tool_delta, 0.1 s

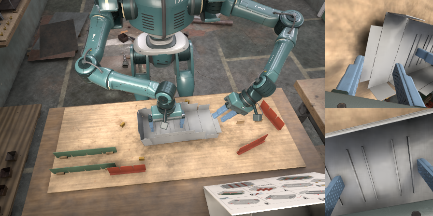R 0 786 502, 0 100 -2, -99 0 -14, 110. L 217 765 531, -64 77 -9, -76 -64 -10, 44. Base. Camera 833, -2 80 61, 100 2 0

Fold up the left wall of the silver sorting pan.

R497503519499499500501 L502494519500500500500 B500500500
